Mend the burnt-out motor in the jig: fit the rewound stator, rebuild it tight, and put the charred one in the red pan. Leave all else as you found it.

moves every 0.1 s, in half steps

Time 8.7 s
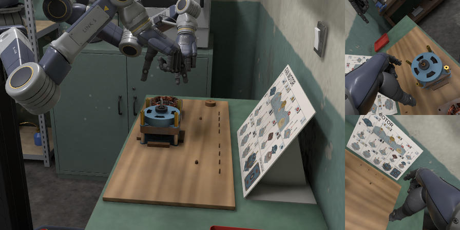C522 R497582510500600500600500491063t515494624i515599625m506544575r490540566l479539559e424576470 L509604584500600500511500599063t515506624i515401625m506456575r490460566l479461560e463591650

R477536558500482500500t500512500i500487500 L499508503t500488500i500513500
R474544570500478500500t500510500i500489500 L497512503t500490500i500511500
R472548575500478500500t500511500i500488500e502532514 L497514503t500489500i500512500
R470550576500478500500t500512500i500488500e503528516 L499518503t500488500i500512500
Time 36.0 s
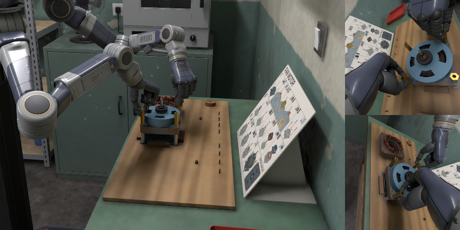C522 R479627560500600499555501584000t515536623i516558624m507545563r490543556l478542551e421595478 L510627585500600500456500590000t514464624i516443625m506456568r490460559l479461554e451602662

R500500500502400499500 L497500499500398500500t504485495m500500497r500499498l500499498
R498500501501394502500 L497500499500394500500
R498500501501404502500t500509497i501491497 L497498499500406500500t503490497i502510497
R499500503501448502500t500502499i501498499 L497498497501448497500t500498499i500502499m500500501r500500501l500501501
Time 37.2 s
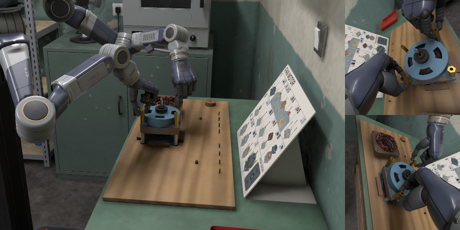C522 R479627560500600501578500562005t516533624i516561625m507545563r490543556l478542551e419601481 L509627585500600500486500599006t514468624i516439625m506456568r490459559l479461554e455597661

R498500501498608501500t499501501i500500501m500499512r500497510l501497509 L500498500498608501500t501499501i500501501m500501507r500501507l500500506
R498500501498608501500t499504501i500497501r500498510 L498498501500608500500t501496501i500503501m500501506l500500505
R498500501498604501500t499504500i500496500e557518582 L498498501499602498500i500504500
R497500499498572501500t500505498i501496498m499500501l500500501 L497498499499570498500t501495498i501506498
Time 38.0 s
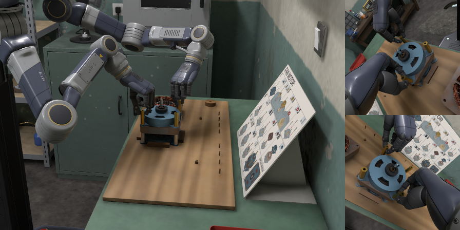C522 R480627561500600500600500492002t516534625i516559625m506544574r490540566l479539559e425607493 L510627585500600500557500582000t514464624i517442625m506457572r490460564l479461557e465587650

R495500498498390501500t501519493i503484494l501500497 L496498502500390500500m500500497r500500497l500500498
R498500496500392500500t500517494m500500497r500500497 L496498500498392501500m500500497r500500497l500500498
R500498496502396499500i503484494m500500497r500500497l501501497 L497498499498396501500m500500497r500500497l500500498e451544539
R500498496502398499500i502485494m500500497r500500497 L497498499500398500500t504485495m500500497r500499497l500499498
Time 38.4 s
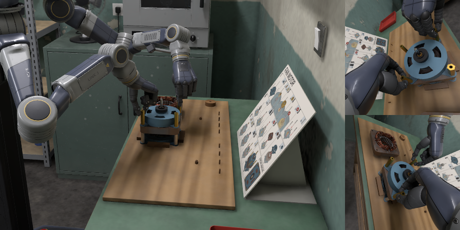C522 R479627561500600499567501574000t517537624i517556625m506544570r490540562l479539556e420599480 L510627585499600500471500596000t514464623i516442625m506456568r490460560l479460554e453599662

R503498497502400499500m500500497r500500497l500500498 L497498499499398498500
R504498498502400499500i501486494m500500497r500500497l500500498 L497498499499398498500m500500497r500499498l500499498
R504498498502396499500t499515495i502487495m500500497l500500498 L497498497500396500500
R504498498502410499500t498513495i502488495m500500497r500501498l500501498 L497498497499410498500
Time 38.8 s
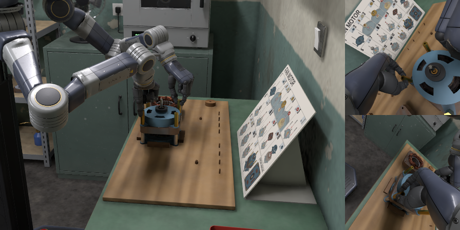C522 R479627560500600499497501600000t517537624i516556625m506544566r491540558l479540553e430591482 L510627585499600500412499548000t514464624i516442625m507456564r491459557l478459552e449606659

R504496500502452499500i502489496m500500497 L497496497499452498500m500499498r499499499l500499499
R503496501502486499500m500501498r499501499l500501499 L497496497499486498500
Rt498515495i502486495r499501499l500501499 Le505494502
Rt498516494i502485494 Lr500498499
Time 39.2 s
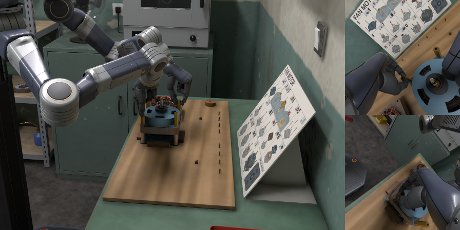C522 R479627560500600500476500597000t517537624i516557625m506545563r490541557l479541551e434590484 L510627585500600500404500528000t514464624i516442625m507455562r490458556l478458551e450606657

R503498503r500501499l500501499
R498500501500500500500r500501499
hold
hold
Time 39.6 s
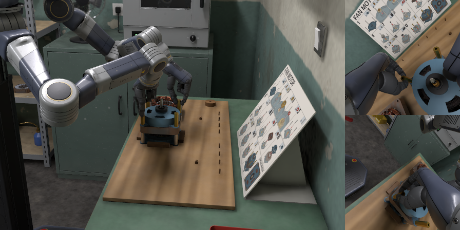C522 R478627560500600500476500597000t516537624i516556625m506545563r490542556l478542551e434590484 L510627585500600500404500528000t514464624i516442625m507455562r490457555l478458551e450606657

hold
R498498501
hold
R498500501
hold
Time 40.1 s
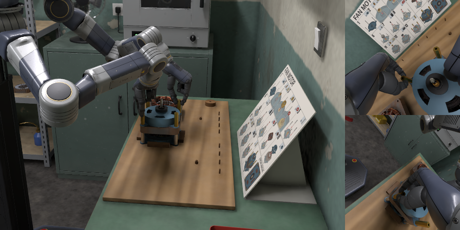C522 R478627560500600500476500597000t516538624i516556625m506545563r490542556l478542550e433590484 L510627585500600500404500528000t514464624i516442625m507455562r490457555l478458551e450606657

R498498501
hold
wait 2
R503498503500502500500t499513495i502487495r500501500 L497498497500502500500t504486496i502514495
R506496504500510500500t499506498i501494498 L497498497500512500500t502494498i501506498
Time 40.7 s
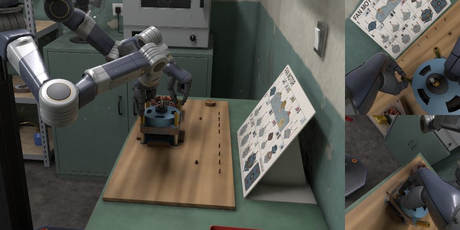C522 R478627560500600500477500597000t516538624i516556625m506545563r490543556l478542550e433590484 L510627585500600500404500528000t514464624i516442625m507455562r490457555l478458551e450606657

R506496504501546497500t500499500i500501500r500499500 L497498497500548500500t500501500i500499500
R505498502501584497500t500499500i500502500r500499500 L497498499500584500500t500502500i500498500
R504498500500600500500t499498500i499503500e444524472 L498498501500598500500t501503500i500498500
R503498501500602500500t499497500i499503500 L501498502498600501500t500503500i499498500
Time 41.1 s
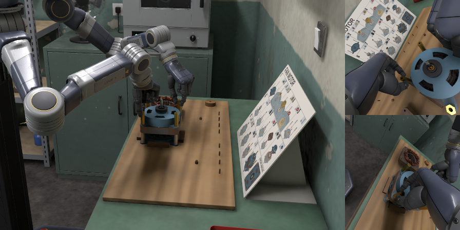C522 R479627560500600500529501596003t517535624i516560625m506545563r490542556l478542550e424595479 L509627585500600501432499573004t514466624i516439626m507455562r490457555l478458551e450603663

R498498501500600500500 L501498502498600501500t500502500i500499500
R496498502502598499500 L500498500497600499500i500499500m500500501
R498498501502602499500t500499500m500498503r500499504l501498502 L498498501497602499500i500499500m500500502r500501502l500501501
R498498501500608500500t499500500m500498510r500498508l500498505 L498498501498606501500t501500501i500501500m500501507r500502506l501502505
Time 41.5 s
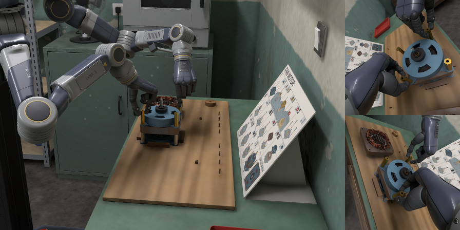C522 R479627560500600501587500549005t516532624i515561625m506544564r490542557l478541551e420602483 L509627585500600500502500600007t514468624i516438626m507455563r490457556l478458551e458595660

R498500501498608501500t499501500i500499500m500499510r500499509l501498509 L498498501500608500500t501496501i500505500m499501511r500503510l501503509
R498500501498606501500t500506499i501494499m500501506r500500505l500499506e558520584 L500498500499606498500
R496500502498580501500t500503500i501497500m500501503r500500503l500500504 L499496498497578499500t501495499i501505499m500500504l500500503
R496500502497538499500t500504499i500497499m500500501r500500501l500500501 L497498499500536500500t501490496i502511496m500500499r500500499l500499499
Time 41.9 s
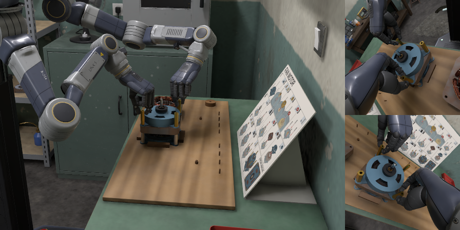C522 R480626560500600502597500478002t515534624i516559625m506544574r490540566l478539559e429607498 L510627584500600499569501573002t515466625i516441626m506456574r490460566l479461559e468582644

R496500500498482501500t502510497i501492497m500500498r500500498l501500498 L496500502502482499500t501487495i502513495m500500497r500500497l501500497
R496500502498428501500t503517494i502486495m500500497r500500497e465486439 L497500503502428499500t500490497i501509497m500500497l501500497e472540571
R496500502498398501500m500500497r500500497l501500497 L497498503500398500500t502488496i502510496m500500497r500500497
R496500500498390501500t501516495m500500497r500500497l501500497 L497498503500390500500t502486495i502512495m500500497r500500497l500500498
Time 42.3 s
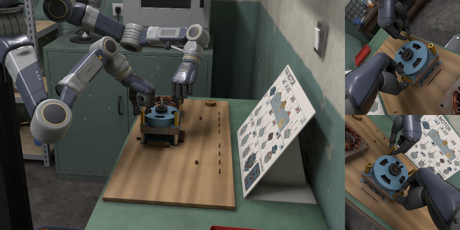C522 R479627560500600500598500519000t516536624i516558625m506544571r490540563l479539557e424605489 L510627585500600500533500594001t514465624i516443625m506456570r490460562l479461556e463589655

R496500500500392500500i503486495m500500497r500500497e471456434 L496498502498392501500t503485495i502514495m500500497r500500497l500500498
R497500499502396499500m500500497r500500497l500500498 L496498500497396499500t503485495i502515494m500500497r500500497l500499498
R498500501502398499500t501514495i502485494m500500497r500500497l500500498 L496498500499398498500t504485495m500500497r500499497l500499498e453554512
R498500501502400499500 L496498500500398500500i503515494m500500497l500499498
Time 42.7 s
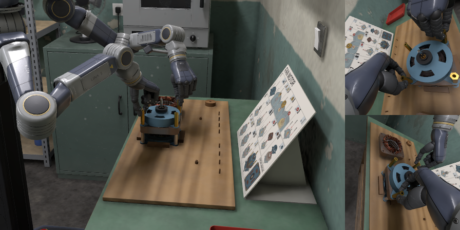C522 R479627560500600499555500583000t515536624i517558625m506544568r491540560l479539554e421595478 L510627585500600500456500590000t514464624i516442625m506456567r490460559l479460553e451601663

R498500501501398502500m500500497r500501498l500501498 L497498499498398501500
R498500501501394502500 L497498499500394500500m500500497r500499498l500499498
R498500501503404501500t501510497i502491497 L497498497499406498500t503490497i501510497m500500499r500499499l500500499
R498498501502448499500t500502499i500498499m500500501r500499501l500499501 L497496497499448498500t500498499i499502499m500500501r500500501l500500501
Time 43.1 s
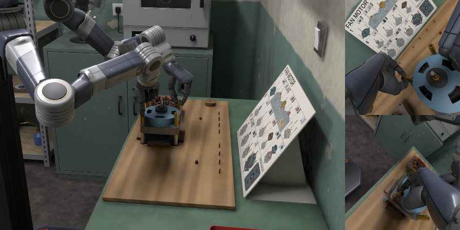C522 R479627560500600500491500600000t516536624i516557625m506544565r491541558l479540552e433589483 L510627585499600500409499542000t514464624i517442625m506456564r490459557l478459551e449607657

R498498501500500500500t500499500i500501500m500500502 L497498497499498498500t500501500i500499500
R498500501500552500500t499498500i499502500 L497498497502552499500t500502500i500498500
R498500501500588500500t499498500i499503500e446520467 L496498500502590499500t501502500i500497500
R496498502500598500500i500502500e444536481 L498498501499600498500
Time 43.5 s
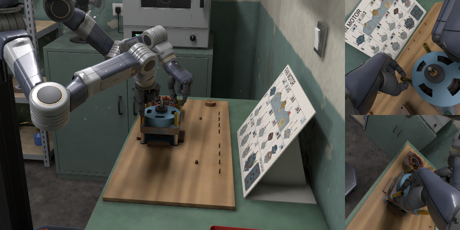C522 R479627560500600500515500599004t516533624i516560625m507544567r491540559l479539553e427591479 L509627584499600501422499562004t514467624i516440625m506456565r490459558l478459553e449606661

R496498502501600502500e451550502 L499498503497600499500t500501500
R498498501502600499500 L501498502498600501500t500501500m500500502r500501501l500501501
R498500501500600500500t500498500m500500502r500500503l500500503 L501498502498600501500i499499500m500501505r500500503l500500502
R498500501500604500500i500501500 L500498500498604501500t501501500i499498500m500501505r500500504l500500503
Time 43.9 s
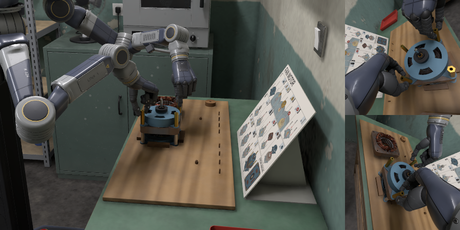C522 R479627560500600500572500569005t515532624i516561625m507544567r491540559l479539553e419601481 L509627585500600501477499597006t514468624i516439625m506456566r490460559l478460553e455597661

R498500501498608501500t500502500i500500501m500500507r499501506l500500506 L500498500499606498500t501498500i500501500m500500507r500500507l501501506
R500498500498608501500t500504500i500497500 L497496499499606498500t501496500i500504500
R498498501498604501500t500504500i500496500e559516581 L498496501498604501500
R497500499497572499500i500497499r500500501 L498498501498572501500t500501500i500501500
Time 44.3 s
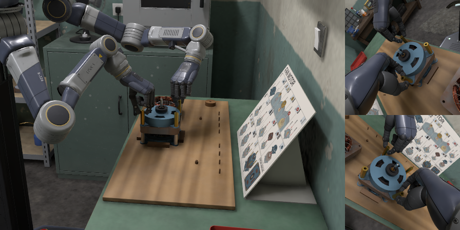C522 R479626561500600502599500486003t515534624i516560625m507544574r490541565l478539560e428608497 L510627585499600500562501578003t515467624i516440625m506456574r490460566l479461560e467584646

Rt500508497i501492497m500500498r500500499l501500498 L497498499t501495498i501505498m500500499r500500499l500500499
R496502500498470501500t501514495i502487495m500500497r500500497 L496500502501470497500t501489496i502511496m500500497r500500497l500500497
R496500502498420501500t501515495i502486495m500500497l501500497e461486434 L496500502502420499500t501491497i501508497e467550575
R496500502498396501500t501515495m500500497r500500497 L496500502502396499500m500500497r500500497l501500497
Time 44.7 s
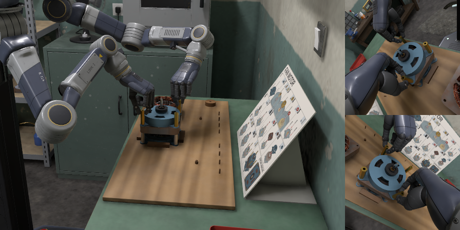C522 R479627561500600501600500502000t516536624i516558624m507544572r490540563l479539557e425607493 L510627584500600500549500587001t514465623i516442624m506456572r491460564l479461557e465587650

R496500500498390501500m500500497r500500497l501501497 L496498502500390500500t502490497i501509497m500500497r500500497
R497500499500392500500m500500497 L496498502498390501500t503488496i502511496m500500497l501499498e445554559
R497500499502396499500i502486494m500500497r500500497l500500498 L496498502498394501500t503487496i502512496m500500497r499500497l500500498
R497500499502398499500m500500497l500500498 L496498500500398500500t503486496i502513495m500500497l500500498
